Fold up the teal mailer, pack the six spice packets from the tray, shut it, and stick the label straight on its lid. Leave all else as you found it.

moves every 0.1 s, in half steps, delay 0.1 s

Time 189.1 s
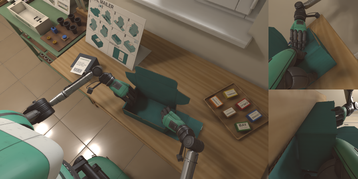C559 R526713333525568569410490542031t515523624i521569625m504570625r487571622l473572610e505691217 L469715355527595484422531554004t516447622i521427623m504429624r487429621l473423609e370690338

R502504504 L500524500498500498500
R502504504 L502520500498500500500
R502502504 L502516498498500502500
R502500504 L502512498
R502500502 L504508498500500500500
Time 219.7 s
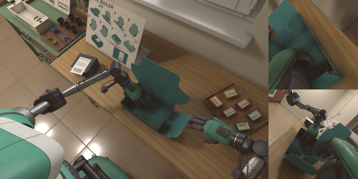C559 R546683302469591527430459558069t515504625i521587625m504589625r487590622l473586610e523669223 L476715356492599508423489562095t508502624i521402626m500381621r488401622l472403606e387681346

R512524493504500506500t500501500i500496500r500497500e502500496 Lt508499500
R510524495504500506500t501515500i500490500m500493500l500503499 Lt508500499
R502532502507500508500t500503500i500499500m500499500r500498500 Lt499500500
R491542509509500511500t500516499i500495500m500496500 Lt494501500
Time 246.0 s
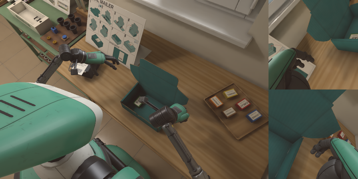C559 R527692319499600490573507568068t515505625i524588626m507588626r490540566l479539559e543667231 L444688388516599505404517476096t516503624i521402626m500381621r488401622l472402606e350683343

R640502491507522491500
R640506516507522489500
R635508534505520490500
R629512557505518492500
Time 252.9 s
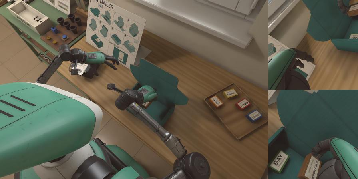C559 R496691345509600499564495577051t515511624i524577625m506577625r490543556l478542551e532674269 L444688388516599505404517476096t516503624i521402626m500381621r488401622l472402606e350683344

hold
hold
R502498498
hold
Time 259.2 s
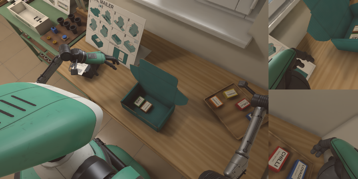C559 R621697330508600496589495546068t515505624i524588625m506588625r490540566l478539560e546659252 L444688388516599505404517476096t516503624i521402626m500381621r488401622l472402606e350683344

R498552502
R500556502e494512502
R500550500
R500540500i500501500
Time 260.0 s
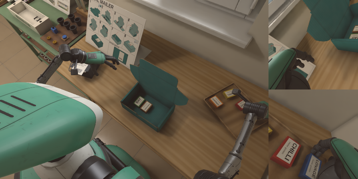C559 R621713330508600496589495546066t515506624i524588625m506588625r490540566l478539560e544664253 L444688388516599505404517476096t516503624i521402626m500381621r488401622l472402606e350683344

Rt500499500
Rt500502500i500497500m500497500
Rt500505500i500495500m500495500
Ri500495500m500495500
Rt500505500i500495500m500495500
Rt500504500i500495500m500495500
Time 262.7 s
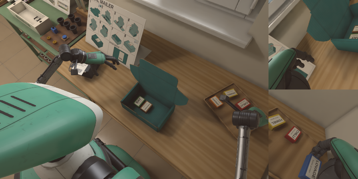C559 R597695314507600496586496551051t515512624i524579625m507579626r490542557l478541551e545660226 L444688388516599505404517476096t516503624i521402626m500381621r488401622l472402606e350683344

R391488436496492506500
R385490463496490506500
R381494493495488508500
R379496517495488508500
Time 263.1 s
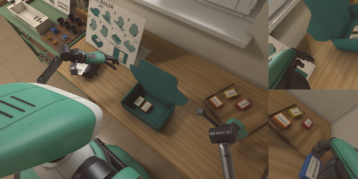C559 R572692304505600494582499558051t515512624i524579625m507579626r490543556l478542550e542651208 L444688388516599505404517476096t516503624i521402626m500381621r488401622l472402606e350683344

R376498531495488508500e507534540
R374498538493488509500e510546559
R377498539495488508500
R379498545496486506500
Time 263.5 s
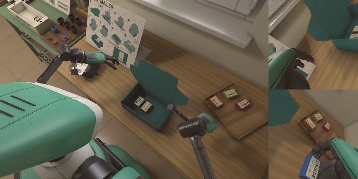C559 R545692310500600490576506565051t515512624i524579625m507579626r490543556l478542550e543657214 L444688388516599505404517476096t516503624i521402626m500381621r488401622l472402606e350683344

R383498551500486502500
R391498566506486496500
R398498578509486491500
R402498584511486489500e477532616
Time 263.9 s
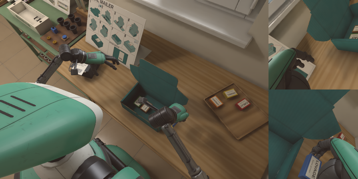C559 R521692323502600492569504572051t515512624i524579625m507579626r490543556l478542550e542669235 L444688388516599505404517476096t516503624i521402626m500381621r488401622l472402606e350683344

R410498579511488489500e474520604
R443498548510492493500
R479498516
hold
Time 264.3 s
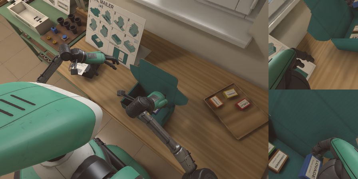C559 R506692337509600499564495577051t515512625i524579625m507579626r490543556l478542550e537674256 L444688389516599505404517476096t516503624i521402626m500381621r488401622l472402606e350683344

hold
hold
hold
R497534512
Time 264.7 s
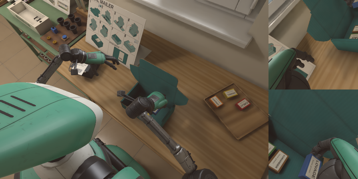C559 R506692337509600500564495577051t515512625i524579625m507579626r490543556l478542550e537674256 L444688388516599505404517476096t516503624i521402626m500381621r488401622l472402606e350683343

R494570523
R493586519
R496584506
R500568500e495512480
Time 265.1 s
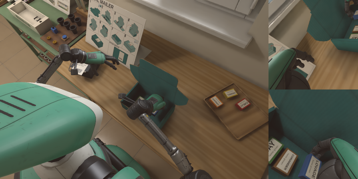C559 R505706341509600499564495577051t515512625i524579625m507579625r490543556l478542550e535678255 L444688388516599505404517476096t516503624i521402626m500381621r488401622l472402606e350683343

R500544498
R500520500
hold
hold
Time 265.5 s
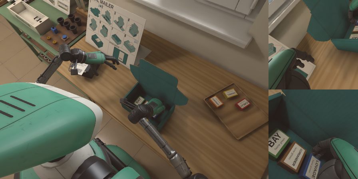C559 R505714340509600500564495577051t515512624i524579625m507579625r490543556l478542550e534680252 L444688388516599505404517476096t516503624i521402626m500381621r488401622l472402606e350683343

Rt500506500i500497500m500497500
R500502498t501500500i500500501m500499500
Rt500499500i500501500m500501500
Rt500498500i500501500m500502500
Rt500497500i500502499m500502500
Rt500496500i500503500m500503500
Rt500492500i500507500m500507500r500498504l500499503
Rt500491500
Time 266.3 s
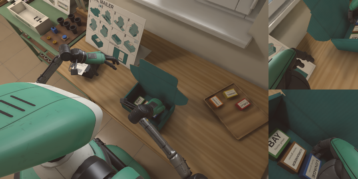C559 R505714340509600500564495577056t515511624i524582625m507582626r490543556l478542550e534680252 L444688388516599505404517476096t516503624i521402626m500381621r488401622l472402606e350683343

Rt500491500i500503500m500504500r500498507l501498506
Rl501499503
Rr500500504
Rr500500502l500500502
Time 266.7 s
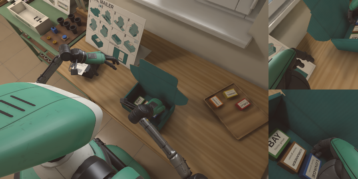C559 R505714340509600500564495577068t515504625i524587626m507588626r490541562l479540556e534680252 L444688388516599505404517476096t516503624i521402626m500381621r488401622l472402606e350683343

Rr500500502
Rr500500502
Rl500500502
R500488498t501499499i499501499m500501499
R500460498
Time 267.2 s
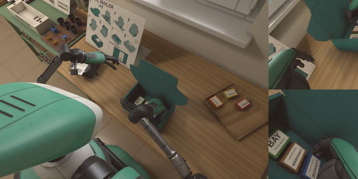C559 R505714340509600499564495577069t515503625i524587626m507588626r490541566l478539559e534680252 L444688388516599505404517476096t516503624i521402626m500381621r488401622l472402606e350683343

R505424490t500502500i500501500
R514398473498502500500
R540410449494504504500t500502500e532464476
R573446424491508509500e539460427
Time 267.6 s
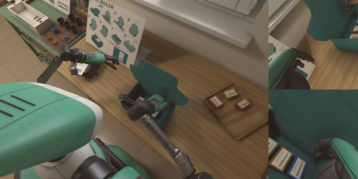C559 R507697336508600499564496576069t515504624i524588625m507589625r490541566l478540559e536677253 L444688388516599505404517476096t516503624i521402626m500381621r488401622l472402606e350683343

R600478410487514511500t500501500e534458391
R611492407485516511500e525450378
R621498425491516509500e515444385
R631500450498516500500
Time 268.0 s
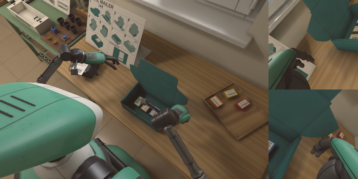C559 R529692317500600490571507570068t515505624i524588625m507589625r490541566l478540559e543667232 L444688388516599505404517476096t516503624i521402626m500381621r488401622l472402606e350683343

R638500470504518494500
R643502481505518492500
R638504500507516491500
R631506530505514492500
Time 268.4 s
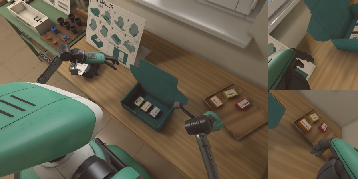C559 R559692311502600492580503560068t515505624i524588625m507589625r490541566l478540559e544658216 L444688388516599505404517476096t516503624i521402626m500381621r488401622l472402606e350683343

R623508561504510494500
R618512581504508494500e511528593
R615512590504508494500e508516608
R613510592504508494500e503506618
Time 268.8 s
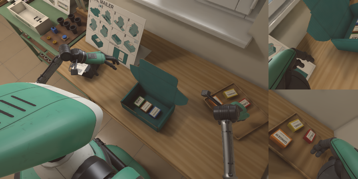C559 R586695324504600495584499554068t515505624i524588625m507589625r490541566l478540559e545662228 L444688388516599505404517476096t516503624i521402626m500381621r488401622l472402606e350683344

R605508586504508494500
R592508579502506494500
R584506572502506494500
R554504548
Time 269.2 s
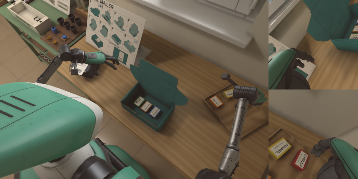C559 R609697341506600495587497549068t515505624i524588625m507589625r490541566l478540559e545661254 L444688388516599505404517476096t516503624i521402626m500381621r488401622l472402606e350683343

R518500521
hold
hold
R498500502502500498500
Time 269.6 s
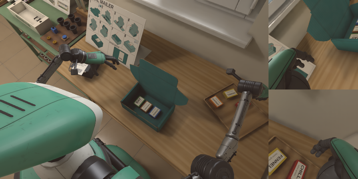C559 R614697345507600496588496548068t515505624i524588625m507589625r490541566l478540559e543657264 L444688388516599505404517476096t516503624i521402626m500381621r488401622l472402606e350683343

hold
R498510502m500499500
R498536500
R498558500500498500500
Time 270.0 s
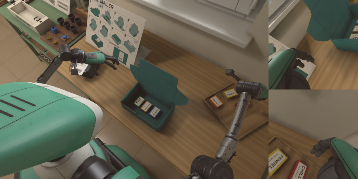C559 R613699346508600497588495548068t515505624i524588625m507588625r490541566l478540559e543658263 L444688388516599505404517476096t516503624i521402626m500381621r488401622l472402606e350683343

R498556500
R498548500
R500540500
R500532498
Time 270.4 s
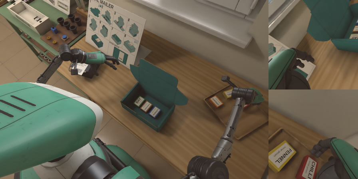C559 R613711346508600496587495549067t515505624i524588625m507588625r490541566l478540559e541662264 L444688388516599505404517476096t516503624i521402626m500381621r488401622l472402606e350683343

hold
R500502500
R500502500500500498500t500501500
hold
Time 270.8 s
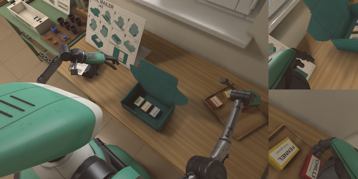C559 R613713346508600497587495549068t515505624i524588625m507588625r490541566l478540559e540663264 L444688388516599505404517476096t516503624i521402626m500381621r488401622l472402606e350683343

Rt500501500
Rt500505500i500496500m500496500
Rt500506500i500495500m500495500
Ri500495500m500495500
Rt500506500i500495500m500495500
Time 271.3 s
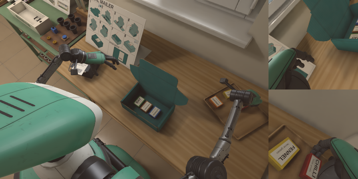C559 R613713346508600496587494549063t515507624i524585625m507585625r490541566l478540559e540663264 L444688388516599505404517476096t516503624i521402626m500381621r488401622l472402606e350683343

Rt500506500i500495500m500495500
Ri500495500m500495500
Rt500505500i500495500m500495500
Rt500501500i500498500m500501500
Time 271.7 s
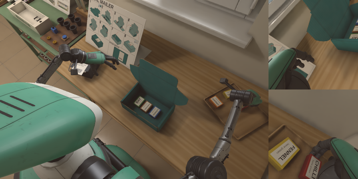C559 R613713346508600496587494549054t515510624i524579625m507579625r490541566l478540559e540663264 L444688388516599505404517476096t516503624i521402626m500381621r488401622l472402606e350683343

Rt501506500m500499500
Rt501510500i499497500m500497500r500500498l501500498
Rt501514499i499495499m499494499r500500497
Rl501501497
Rt501514499i500493499m500494499r500500497
Rr500500497l500500498
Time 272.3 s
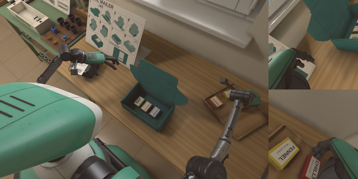C559 R613713346508600496587494549051t515511624i524578625m506578625r490541563l479540557e540663264 L444688388516599505404517476096t516503624i521402626m500381621r488401622l472402606e350683343

Rl500500498
Rr500500497l500500498
hold
Rr500501497l500501498
R500488500
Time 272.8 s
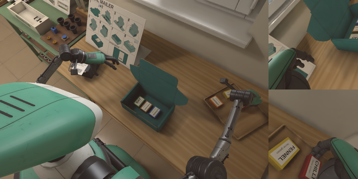C559 R613713346508600496587494549051t515511624i524577625m507578625r490541559l479540554e540663264 L444688388516599505404517476096t516503624i521402626m500381621r488401622l472402606e350683343

R500456500
R491428493r500501498l500501498
R466426472500498500500e522492442
R438444451500496502500e524502414
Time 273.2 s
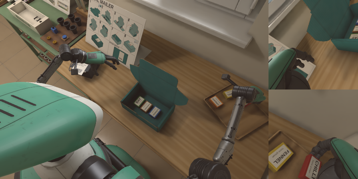C559 R611703345509600497587494549051t515512624i524578625m507578625r490542557l478542551e542662262 L444688389516599505404517476096t516503624i521402626m500381621r488401622l472402606e350683343

R415466432498494504500
R400484421496492506500
R394488418496492506500
R391488416496492506500
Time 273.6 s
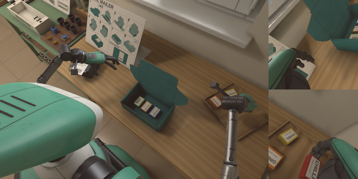C559 R592696330508600496585495553051t515512624i524578625m507578625r490542556l478542551e545663240 L444688388516599505404517476096t516503624i521402626m500381621r488401622l472402606e350683343

R393488416496492506500e494472398
R392490426496492506500e493462412
R386492444494492506500
R379494469493488509500
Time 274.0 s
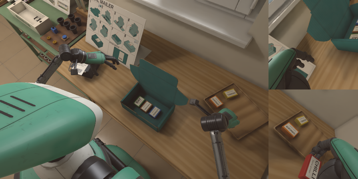C559 R569694314506600495582498558051t515512624i524578625m507578625r490542556l478542551e544659218 L444688388516599505404517476096t516503624i521402626m500381621r488401622l472402606e350683343

R373496495493486511500
R369498514491486511500
R367498522491484509500
R372498534494486506500
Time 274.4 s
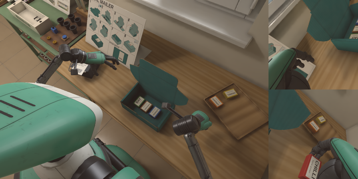C559 R541693313501600491575505566051t515512624i524578625m507578625r490542556l478542551e543660218 L444688388516599505404517476096t516503624i521402626m500381621r488401622l472402606e350683343

R384498555500488502500e492550607
R391498574504490498500e483544626
R396498584506492496500e472538632
R396498588508492493500e462528629
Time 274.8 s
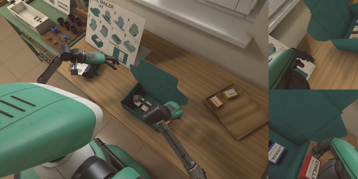C559 R516693326502600492570505572051t515512624i524578625m507578625r490542556l478542551e541671240 L444688388516599505404517476096t516503624i521402626m500381621r488401622l472402606e350683344

R396500588508492493500e453518624
R398498586508492493500e444510614
R398498586510492493500e440502607
R413498571508494495500e452486586
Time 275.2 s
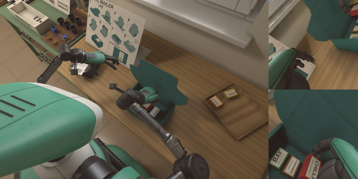C559 R494692346507600497565498576051t515512624i524578625m507578625r490542556l478542551e531675268 L444688388516599505404517476096t516503624i521402626m500381621r488401622l472402606e350683344

R455500538e477486544
R489500511
hold
R502500498502500500500
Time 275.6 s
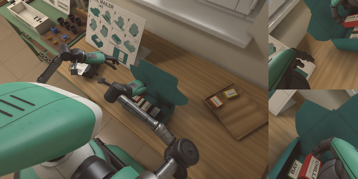C559 R485693353509600499564495577051t515512624i524578625m507578625r490542556l478542551e525673280 L444688388516599505404517476096t516503624i521402626m500381621r488401622l472402606e350683344

hold
hold
R499528512
R498556524
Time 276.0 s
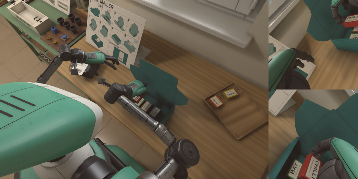C559 R485693354509600500564494577051t515512624i524578625m507578625r490542556l478542551e525673280 L444688388516599505404517476096t516503624i521402626m500381621r488401622l472402606e350683343

R497568518500498500500
R499564508
R500550502
R500532500
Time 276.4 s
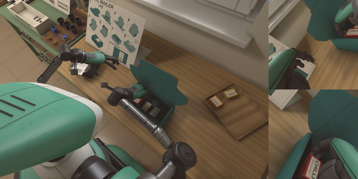C559 R485707357510600499563494577051t515512624i524578625m507578625r490542556l478542551e523677278 L444688388516599505404517476096t516503624i521402626m500381621r488401622l472402606e350683343

R500514498
R500508498
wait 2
Rt501510500i499495500m500495499
Rt500503500i500498500m500498500
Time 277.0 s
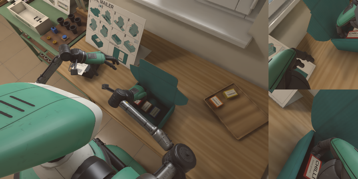C559 R485709357510600500563494577051t514512624i524578625m507578625r490542556l478542551e523679277 L444688388516599505404517476096t516503624i521402626m500381621r488401622l472402606e350683343

Rt500499500i500501500m500501500
Rt500499500i500501500
Rt500498500i500502500m500502500
Rt500498500i500502500m500502500
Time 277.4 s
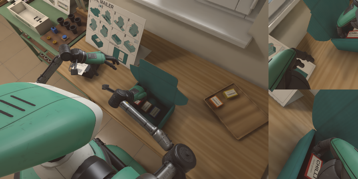C559 R485710357510600500563494577054t514510624i524579625m507579625r490542556l478542551e523679276 L444688388516599505404517476096t516503624i521402626m500381621r488401622l472402606e350683343

Rt500495500i500507500m500507500r500499502l500499501
Ri500507500m500507500r500497503
Rt501498500r500499506l501498505
Rr500499504l500499503
Rt501501500r500500503l501499506
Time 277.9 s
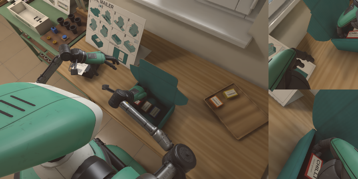C559 R485710357510600500563494577066t514505624i524587626m507587625r490540559l478541553e523679276 L444688388516599505404517476096t516503624i521402626m500381621r488401622l472402606e350683343

Rm499500500r500500502l500499504
Rr500500502l501499504
Rr500500502l500500502
Rr500500502
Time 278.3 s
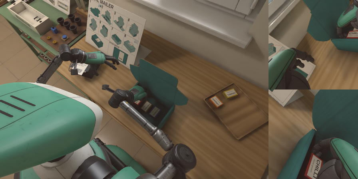C559 R485710357510600500563494577066t515506624i524587625m506587625r491540564l479539559e523679276 L444688388516599505404517476096t516503624i521402626m500381621r488401622l472402606e350683343

R500494500t500499500i499501500m500501500e504494504
R500470498r500500502e507486510
R503444490e509482509
R522426466498502502500i500501500e523480492
R548426442496504502500
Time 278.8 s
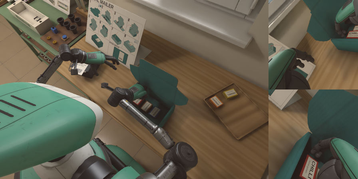C559 R485704356509600500563494577067t515506624i523588625m506588625r491540566l479539560e524676278 L444688388516599505404517476096t516503624i521402626m500381621r488401622l472402606e350683344

R578452422494508504500
R601480408492512507500
R613496403491514509500e559488379
R615498403491514509500e552474370
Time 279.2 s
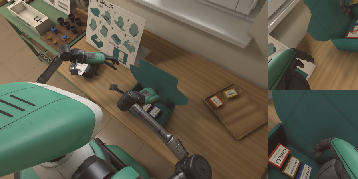C559 R500693340506600497568499574068t515505624i523588626m506588625r491540566l479539560e534674264 L444688388516599505404517476096t516503624i521402626m500381621r488401622l472402606e350683343

R613498405490514507500e540466365
R616498411490516507500e528456368
R624500437496520502500
R634500466502526496500
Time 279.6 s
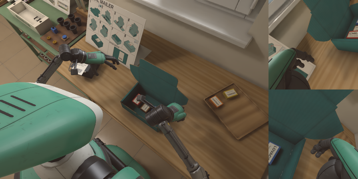C559 R525693320499600490575507566068t515505624i523588626m506588625r491540566l479539560e543667234 L444688388516599505404517476096t516503624i521402626m500381621r488401622l472402606e350683343

R640502489505530490500
R637504512505530488500
R626506545505526490500
R612506580504518494500e506514578
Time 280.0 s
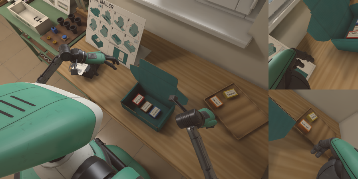C559 R555693316502600493587502549068t515505624i523588625m506588625r491540566l479539560e544662224 L444688388516599505404517476096t516503624i521402626m500381621r488401622l472402606e350683343

R604508600504514494500e504510604
R600508609504512494500
R599510611502512494500
R594508609502512494500
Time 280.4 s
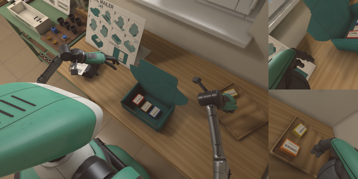C559 R579695335504600494592499538068t515505624i523588625m506588625r491540566l479539560e545664245 L444688388516599505404517476096t516503624i521402626m500381621r488401622l472402606e350683344

R577506592504508494500
R560504574504506494500
R553502564504506494500
R542500551502506494500
